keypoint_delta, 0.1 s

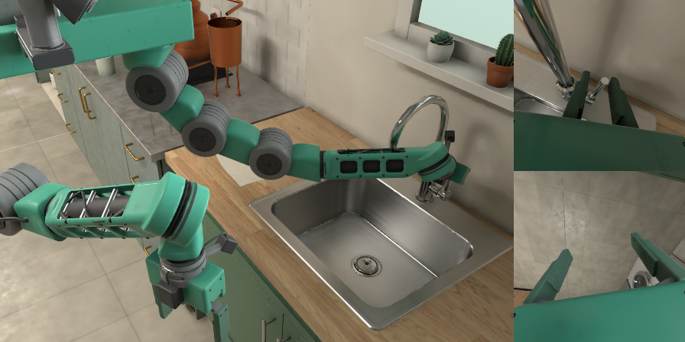R -105 647 487, 1 100 0, 84 -1 -54, 104. L 540 772 1083, 54 56 62, 74 4 -67, 30. Base. Camera 1810, 0 58 82, 100 0 0

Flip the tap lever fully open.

L500500500478499520521501480 B500500500
